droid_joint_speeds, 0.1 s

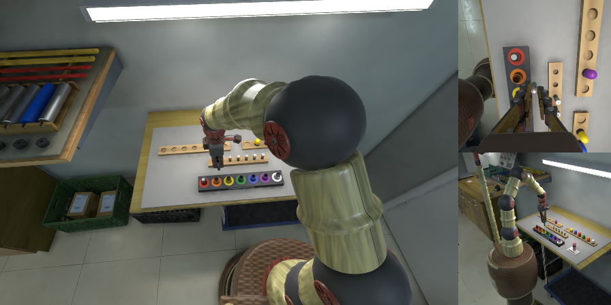R joints -30 7 31 99 -1 42 -66, 478 256 128, 1 -1 -100, 99 12 1, 11. Torso joints 286. Camera 47 197 860, 55 1 -83, 3 -100 0

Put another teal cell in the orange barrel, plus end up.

[-0.15, -0.23, 0.04, 0.24, 0.00, -0.04, 0.15, 1.00, 0.000]
